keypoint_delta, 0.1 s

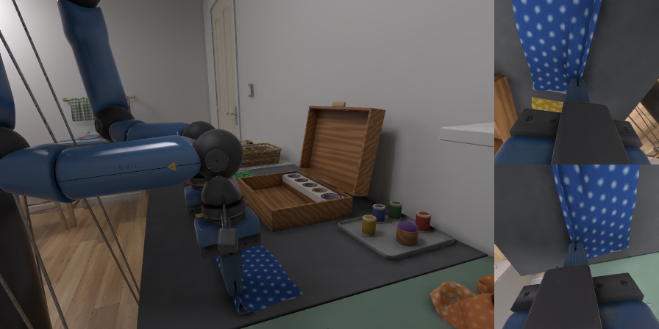R -35 304 404, 5 100 2, 95 -5 30, 2. L -87 304 566, 5 100 2, -95 5 -30, 2. Base. Camera 332, -1 24 97, 100 4 0

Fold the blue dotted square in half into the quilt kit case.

R496506499493500498502501500 L497506499491500498500501500 B500500500
